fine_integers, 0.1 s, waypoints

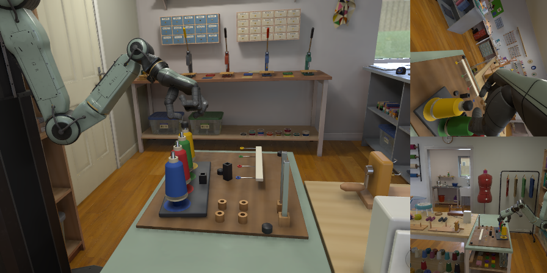R 522 127 1048, 21 -41 -89, 93 37 5, 17, tips 22 31 129, 23 82 130, 8 52 90, -13 48 79. Camera 846 -699 1282, -30 90 -31, 95 30 -4
52154,12675,104805,15335,22233,-3132,1741,2217,3083,12861,2274,8223,13024,808,5245,8953,-1324,4824,7944

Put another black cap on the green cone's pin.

53384,12687,104994,13920,23659,-2343,1750,2228,3044,12859,2249,8234,13033,809,5253,8978,-1327,4856,7885
